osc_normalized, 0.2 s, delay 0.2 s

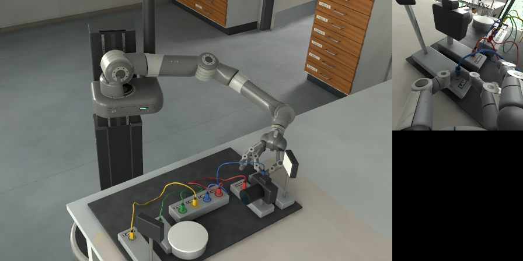R 474 536 69, 70 -52 -49, -57 -82 6, 7, tips 0 -16 175, 30 95 176, 0 14 177, -30 95 176. Base. Camera 1839 -154 1285, -79 23 -57, 25 97 4

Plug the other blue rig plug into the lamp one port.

[0.005, -0.005, -0.016, 0.000, 0.000, 0.000, 1.00, 0.000, 0.053, -0.041, 0.000, 0.000, 0.000, 0.000, -0.066, -0.073, 0.000, 0.000, 0.000, 0.000, 0.000, 0.000]
